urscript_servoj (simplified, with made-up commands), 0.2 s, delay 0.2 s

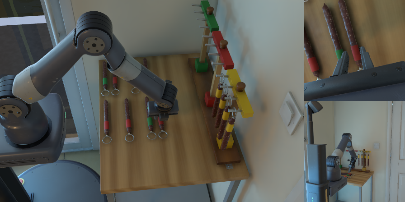R joints 1 55 82 28 47 69, 548 68 45, 0 34 -94, 100 0 0, 29. Torso joints 536. Base. Camera 412 -746 1078, 8 65 -75, 99 -11 1
servoj([0.0192, 0.9660, 1.4322, 0.4926, 0.8139, 1.1996])
rq_move(187)
set_torso([0.536])
set_base([0.000, 0.000, 0.0000])

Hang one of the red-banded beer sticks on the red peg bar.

servoj([0.0190, 1.0235, 1.4207, 0.5142, 0.7723, 1.1677])
